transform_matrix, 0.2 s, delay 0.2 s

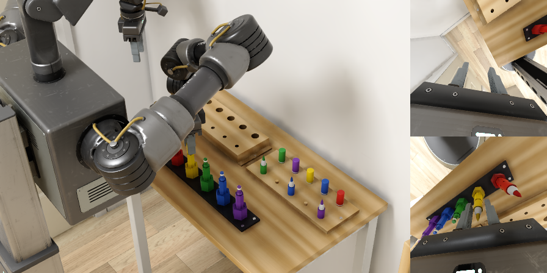R 396 10 113, 0 0 -100, 35 94 -1, 28. L 450 336 231, 1 0 -100, -68 -73 0, 45. Base. Camera -373 -1194 1316, 44 64 -64, 80 -59 -5
right matrix: -0.937 0.348 -0.003 0.396 0.348 0.937 -0.004 0.010 0.002 -0.005 -1.000 0.113; gripper: 0.028
left matrix: 0.732 -0.681 0.006 0.450 -0.681 -0.732 -0.004 0.336 0.007 -0.001 -1.000 0.231; gripper: 0.045
base: 0.000 0.000 0.000

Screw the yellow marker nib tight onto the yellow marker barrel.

right matrix: -0.809 -0.588 -0.002 0.395 -0.588 0.809 -0.003 0.009 0.003 -0.001 -1.000 0.114
